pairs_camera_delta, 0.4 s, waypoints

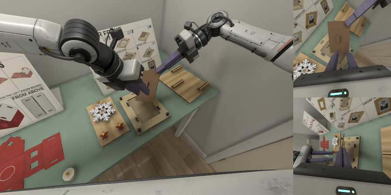R 56 -117 488, -75 55 37, 58 29 76, 3. L -18 -23 434, 41 32 86, 90 0 -43, 32. Base. Head -4 52. Camera 1284, 0 -62 -79

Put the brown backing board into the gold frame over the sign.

R: position x=-6 y=+44 z=-6 rotation rx=-4.3 ry=-13.4 rz=-3.8 grip=-3 | L: position x=+0 y=+0 z=+0 | base forward=+0 left=+0 turn_left=+0.0 | head pan=-0.1 tilt=+0.0
